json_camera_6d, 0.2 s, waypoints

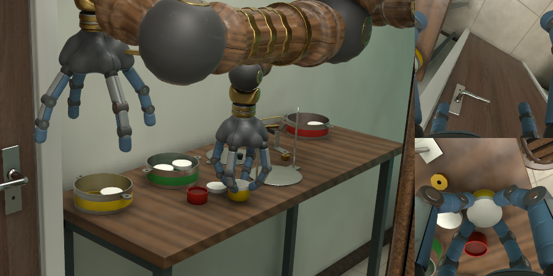R 83 113 1771, -4 95 32, -41 28 -87, 46, tips 0 -31 178, 33 0 178, 0 34 178, -32 0 178. L -203 -23 1281, -4 95 31, 56 28 -78, 195, tips 0 110 179, 110 0 179, 0 -110 179, -110 0 179. Camera 711, 4 -95 -32
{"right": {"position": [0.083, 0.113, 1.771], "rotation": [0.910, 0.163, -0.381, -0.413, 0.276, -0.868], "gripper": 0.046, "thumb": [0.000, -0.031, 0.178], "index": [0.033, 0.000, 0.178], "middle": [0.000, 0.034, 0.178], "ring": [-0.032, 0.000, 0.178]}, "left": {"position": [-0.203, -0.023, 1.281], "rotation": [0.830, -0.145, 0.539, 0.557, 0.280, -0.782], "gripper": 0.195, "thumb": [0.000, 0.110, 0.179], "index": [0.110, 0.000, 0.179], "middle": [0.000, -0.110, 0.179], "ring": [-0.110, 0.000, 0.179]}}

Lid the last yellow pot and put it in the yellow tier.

{"right": {"position": [0.059, 0.085, 1.760], "rotation": [0.920, 0.169, -0.354, -0.389, 0.279, -0.878], "gripper": 0.031, "thumb": [0.000, -0.003, 0.161], "index": [-0.007, 0.000, 0.153], "middle": [0.000, -0.007, 0.153], "ring": [0.006, 0.000, 0.154]}, "left": {"position": [-0.203, -0.023, 1.280], "rotation": [0.830, -0.144, 0.539, 0.557, 0.281, -0.782], "gripper": 0.195, "thumb": [0.000, 0.110, 0.179], "index": [0.110, 0.000, 0.179], "middle": [0.000, -0.110, 0.179], "ring": [-0.110, 0.000, 0.179]}}
